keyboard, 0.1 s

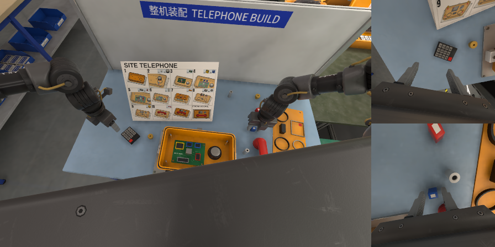R 344 737 338, -1 100 0, 99 1 -13, 40. L -327 627 308, 0 100 0, 82 0 -57, 70. Base. Camera 1559, 0 89 45, 100 0 0

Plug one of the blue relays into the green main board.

R> x30
